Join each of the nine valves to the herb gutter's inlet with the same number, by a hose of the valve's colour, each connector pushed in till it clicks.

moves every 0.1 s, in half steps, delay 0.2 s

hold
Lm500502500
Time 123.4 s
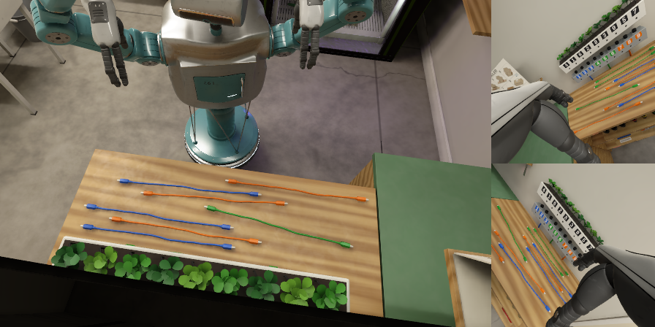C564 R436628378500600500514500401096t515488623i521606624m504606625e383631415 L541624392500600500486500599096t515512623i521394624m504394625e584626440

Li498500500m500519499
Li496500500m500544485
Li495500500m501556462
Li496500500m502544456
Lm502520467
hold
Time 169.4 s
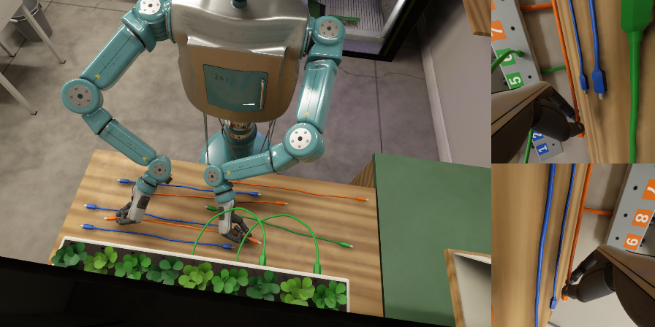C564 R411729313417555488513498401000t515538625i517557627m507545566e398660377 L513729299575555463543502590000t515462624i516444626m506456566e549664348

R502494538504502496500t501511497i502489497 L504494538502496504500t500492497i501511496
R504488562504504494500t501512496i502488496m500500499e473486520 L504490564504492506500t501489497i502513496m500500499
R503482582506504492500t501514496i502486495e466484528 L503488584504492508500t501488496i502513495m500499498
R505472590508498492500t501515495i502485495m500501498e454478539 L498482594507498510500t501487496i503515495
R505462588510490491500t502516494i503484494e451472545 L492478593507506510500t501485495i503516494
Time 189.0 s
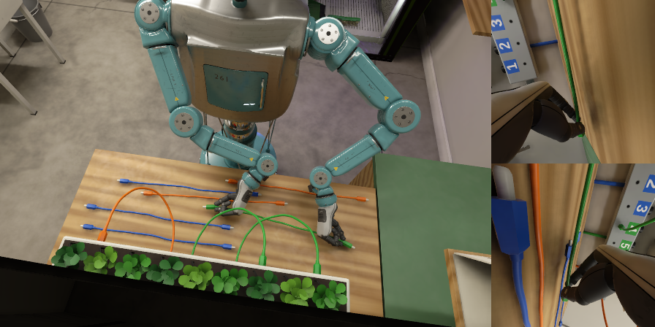C564 R489732323416555498501498400000t515535625i516552626m506544568e465684376 L589731298572555457551502586000t515464624i516445626m507457568e619666373

Rm500500497 Lt501487496i502513495
Lm500499498
Rm500501498 L502500502
R498498504 L505498512502496500500
R501496510502498496500 L506496526502490504500
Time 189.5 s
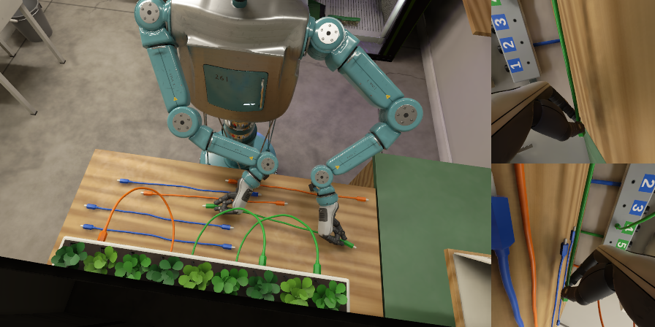C564 R489730323416555498501498400000t515535625i516552626m506544564e464683375 L589729298572555457551502586000t515463625i516445626m507456564e619664373

R503492518504496492500e481520509 L507492542504484506500
R503490522503498490500t501514496i502487496e479540525 L507490556506478508500t501489496i502512496m500499499
R508488526503498488500t501510497i502491497e491554543 L508490562508476508500t500493498i501508498
R501486522503498490500m500500501e497554550 L508490560508478508500i501507498m500500501
R499488516502500492500t501511497i502490497e498536536 L507492546506482506500t501492497i502509497
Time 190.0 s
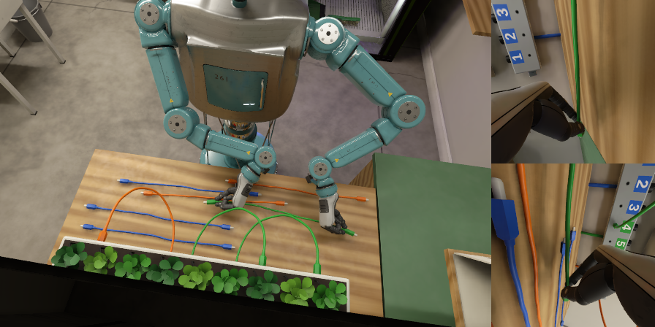C564 R490728327420560498502500400000t515535625i516553626m506545563e461687377 L591728308574560469539500592000t515463625i516445626m507455563e621664375

R497492512t501512497i502488496 L502496532504488504500t500493498i501507498
Rt501513496i502486495 L501498514502494502500m500500501
R500500502500500500500t501515496i502486495m500500499 Lm500500501
R502500500t501516495i502484494
L500500500
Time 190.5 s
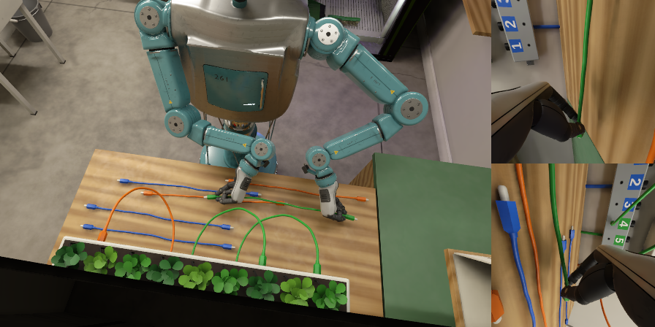C564 R490726330423564499503501400000t515535625i518553626m506545564e460695384 L592726317574564479528498596000t515464625i516445626m507455565e623663378

hold
Ri499485494
hold
hold
B498493500
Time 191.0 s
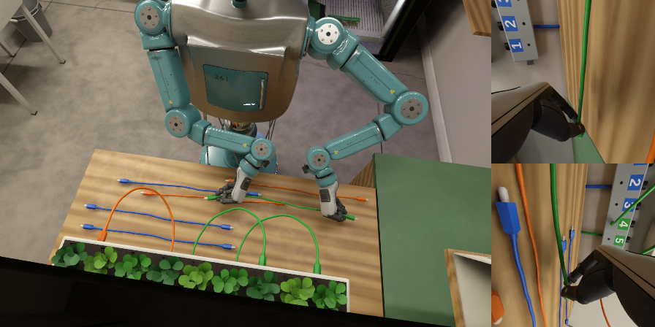C564 R490726330423564499503501400000t514536625i518553626m506545563e460695384 L592726317574564480528498596000t515464625i516445626m507455565e623663378

B493480499
B489468499
B488465499
B490472500
B495487500
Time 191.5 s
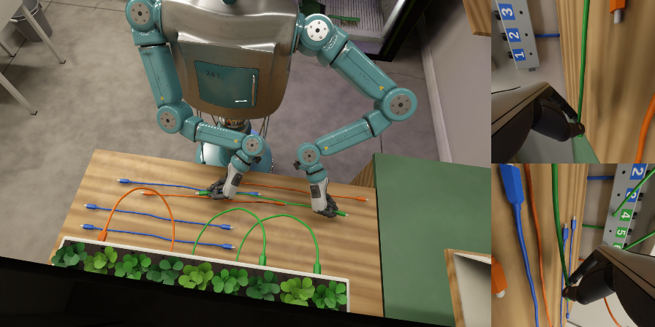C564 R481726335423564499502501400000t513536625i516553626m506545563e453695388 L582726321574564479529498596000t515464625i516445626m507455565e616663381

hold
hold
hold
hold
hold
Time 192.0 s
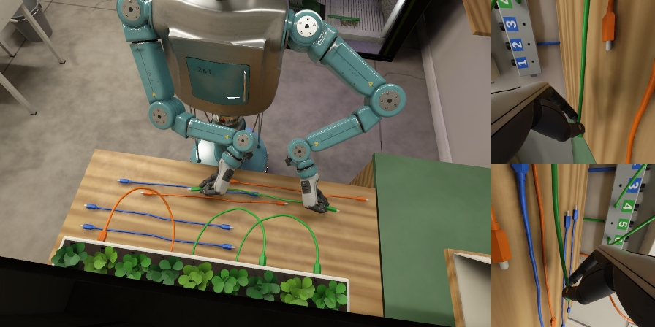C564 R476726337423564499503501400000t513536625i516553626m506545563e446695391 L578727324574564479529498596000t515464625i516445626m507455565e609663384

hold
R496494506502494500500e490512509 L492496502500506500500
R487486513504486500500e477522519 L480492505500514500500
R475476522504478500500e455528523 L467486510502522500500
R465468524506470502500e439524518 L455480511502528500500
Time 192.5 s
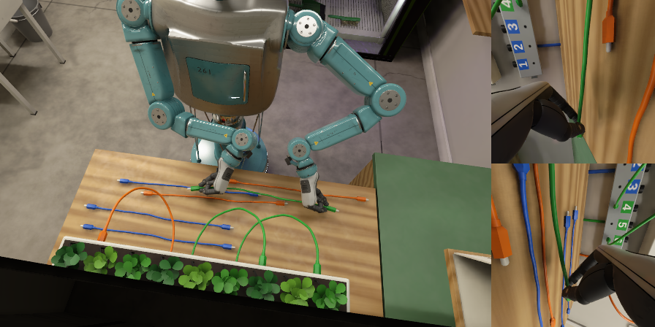C564 R475725338423564497505502400000t513536625i516553626m506545563e445696392 L576726324574564477531498595000t515464625i516445626m507455565e609663384

R455462523508466504500 L440474510502532500500
R449458519510466505500 L428468508502534498500
R447456515510466505500 L418464507504536498500
R445454513510464505500 L414460507504538498500
R444452509510464505500 L414458507504538496500
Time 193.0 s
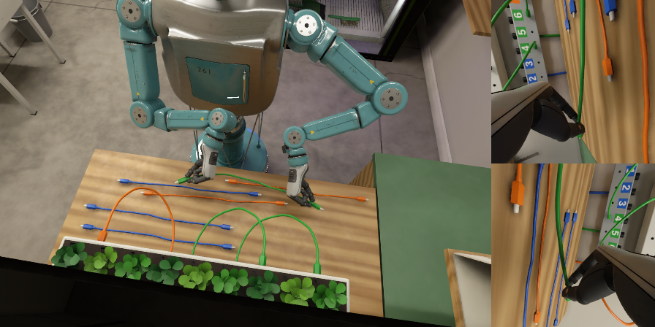C564 R465716343425563480533509406000t513536625i516553626m506545563e429701395 L561719326566564459556495583000t515464625i516445626m507455565e610661384

R448452507510466507500 L414460509504536496500e476490465
R456450503508466508500 L418462509504536496500
R464450498509466510500 L422464509504536494500
R474450496511466509500 L426464510504536494500
R481448491511466511500e461462480 L428464510504536494500
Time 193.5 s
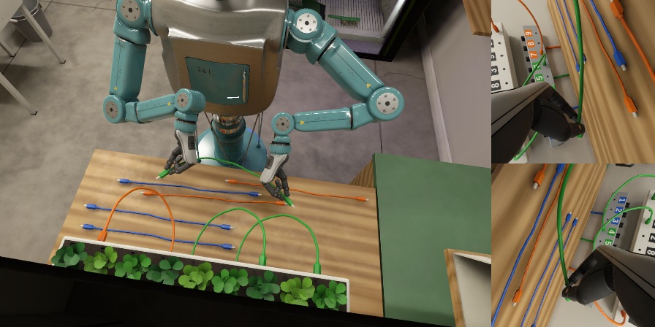C564 R452703344431562461561519423000t513536625i516553626m506545563e409697395 L539709327551563442580490559000t515464625i516445626m507455565e605660377

R487446491509466511500e466458476 L433466512504534494500
R491444489509466511500e474460475 L435468512504534494500
R497444484509466513500 L437468514502536494500
R501444482507464514500 L437468512502536494500
R505444480507466514500e486452469 L439468512502536492500
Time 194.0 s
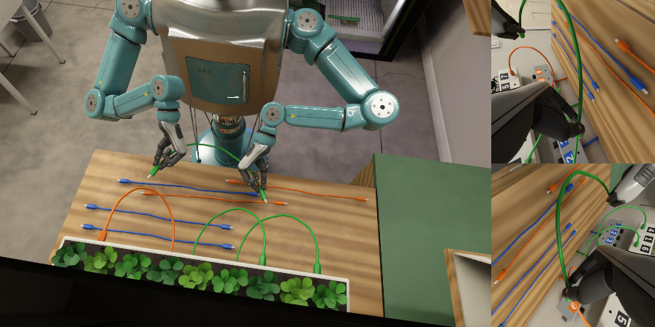C564 R448688341440559446579532448000t513536625i516553626m506545563e399687390 L520700330534562430594483531000t515464625i516445626m507455565e598656369

R505444476507466514500e478434467 L438468510502536492500
R502444464507466514500e470416468 L436466496502536492500
R499446450509468513500e474422473 L437468478504534494500
R496456434507474510500e491444479 L445476447504526494500
R495468420504480506500 L457484422502518496500t501491497i502508497
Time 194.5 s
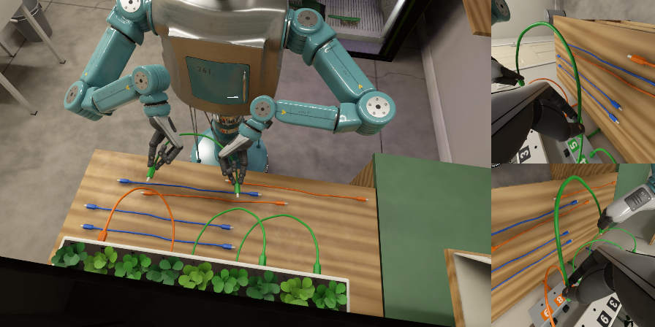C564 R449673333452555432586546476000t513536625i516553626m506545563e394672382 L502691331514561422597476499000t515464625i516445626m507455565e590650362

R493484416502488504500 L472492405500510500500t501490497i502510497e475478485
R489494417 L482496399t501488497i502511496m500500499
R489500417 L488500399t501488496i502512495m500500498
R489502419 L488506403t501486496i502513495
R490502432 L491516414i502514495
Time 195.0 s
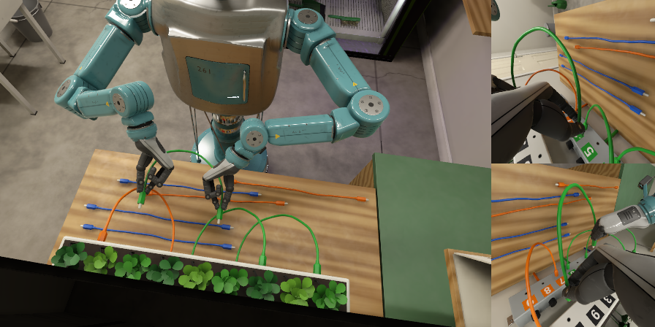C564 R448668312458556429586550489000t513536625i516553626m506545563e395661378 L493688309506562422596474487000t515463625i517445626m507455565e582643357

R493504448 L492530430
R496504464 L493546448
R496502474 L496556460t501486495
R497502480 L496560468
R497504482 L496558470t501488496i502513495
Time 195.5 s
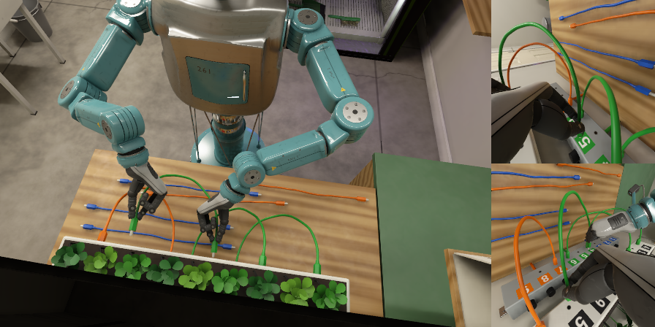C564 R446668298458556428586550489000t513536625i516553626m506545563e399659374 L490696290506562422596474487000t516463625i517445626m507455563e574646354

R497504486 L496550474t500491497i501509497
R497502490 L497538480t500493498i500508498m500500501
L497522490
R500500498 Li501508497m500500502
Lt501491498i502509497
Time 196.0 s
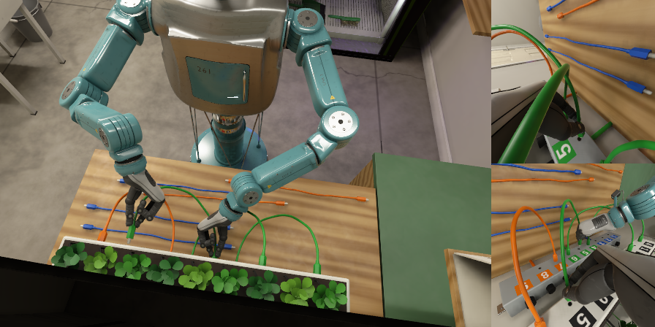C564 R445669294458556428586550488000t513536625i516553626m506545563e401658374 L490708283507562422596474488000t515463625i516445627m507455564e568653353

hold
hold
R504500496496506500500 L498494494500502500500
R505500490492512500500 L495490490502504500500
R503500488494510500500 L495492488
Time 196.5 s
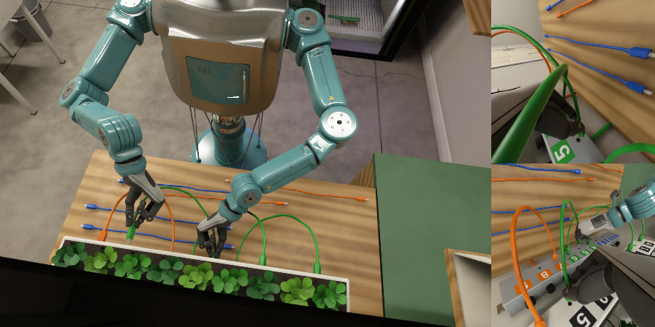C564 R445669293457555428586550488000t513536625i516553626m506545563e401658374 L489709283506562422596474487000t515463625i517444627m507455565e567653353

R499500490 L497496488
R497500490 L497500488
R497500490 L497500488
R500498492 L500502492
R502498494 L504502494t500491497i501510497
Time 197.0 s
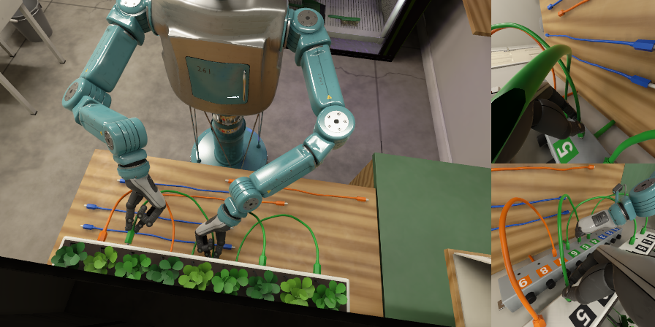C564 R445669291453553429585550481000t513536625i516553626m506545563e403658373 L488707280505563422596474486000t516462625i517444627m507455565e565652352

R502498492 L506506492t500490497i501512496e498496498
R499500490 L505510490t500489497i501513496m500500499
R497500490 L503506488t501488496i502514495m500500498
R495500488 L503502486t501486496i503515495
Lt501485495i503516494
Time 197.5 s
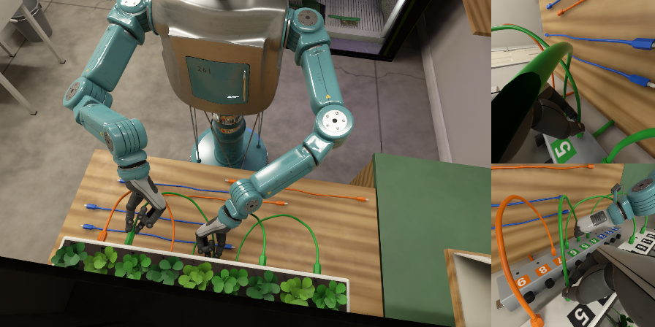C564 R445668290453553429585550481000t513536625i516553626m506545563e404657372 L489708279505563422596475485000t516462625i516444627m507455565e564652352

hold
R498502492 L502502492
hold
Rt503517494i503482493 Lt500483494i502518493
R493506486t503519493i503480492 L503502486t501481493i503521492
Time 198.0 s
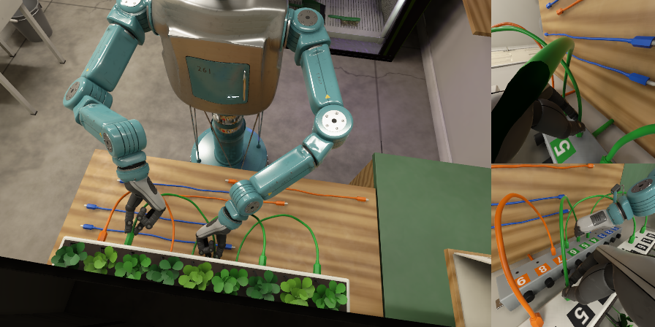C564 R445668289453553429585550482000t513536625i516553626m506545563e404657372 L489708278505563422596474485000t516462625i517445627m507455563e564652352

R491508483t503520493 L505502480t501480492
R493506478i499480491 L504500474
R492506472 L504500468
R492504470 L506500464
R492504468 L508502461
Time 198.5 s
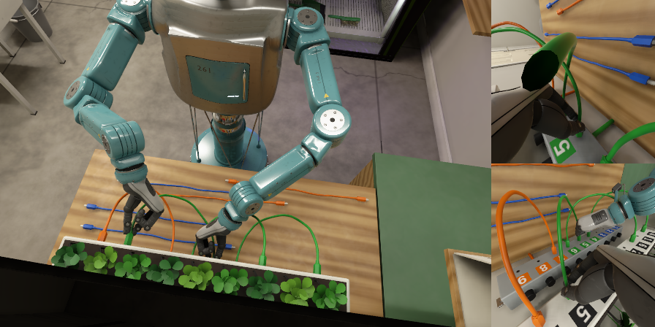C564 R444668288453553429585550481000t516536625i519552626m506545563e405657372 L489708278505564423596475485000t517461625i516445627m507455563e562652351

R494504472
hold
hold
hold
R493504480t501519493 L505500476
R495502486t500514495i500486494m500499502 L505500484t499486495i503514494m500500502
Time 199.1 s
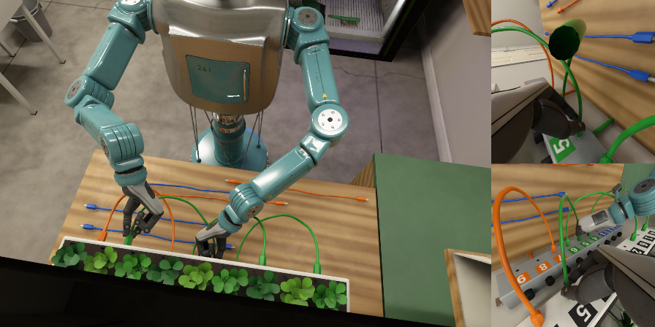C564 R444668287453553429585550482000t516537625i519552626m506545563e405656371 L489708277504564423595475484000t518462625i516445627m507455563e561652351

R498502492500500500500t499503498i498499498m500499506 L503500490498500500500t498498498i501502498m500501507
R498500498t499495499i497509499m500499510 L504500496t498506499i499493499m500501509
R500498502t500495500i498511500m500500509 L502500502500500500500t497507500i498493499m500500506
R504494508t500494500i497511499 L500494508t497508500i498493499m499500505
R509486513i498508500 L497482516t499504500i499495499
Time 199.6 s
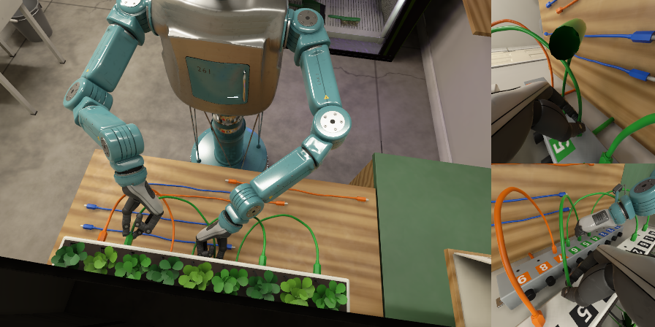C564 R444669287453553430585550482000t515535624i517556625m506544570e404657372 L489708276504563423595474484000t517464624i516442626m507456571e563652351

R513478519502498500500t500499500i499502500m500500501 L497468520500498500500t500501500i500499500
R512480529504492500500i500499500 L506456528498496500500m500500501
R509486542506488500500i500498500 L516448539498496498500e543468507
R505490556i500498500 L525442553498498500500e553464511
R506492568502496500500 L528442564
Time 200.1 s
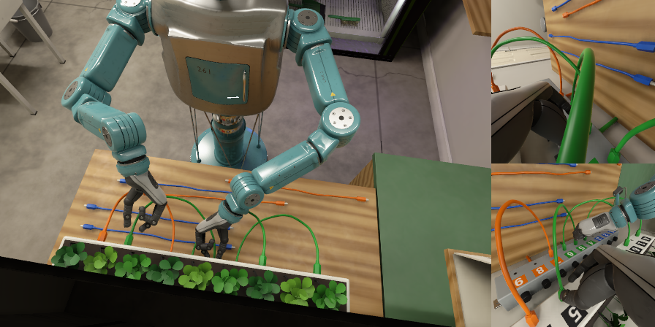C564 R447665292456554429585550485008t515531624i515564625m507544574e404656372 L490701282506563422596474486008t515469624i515437625m506456574e567649352

R507496578 L527460583500498500500
R507496586 L524478599
R508498592 L523494609
R506500594 L521500611
R502504592500504498500 L519508609500496500500
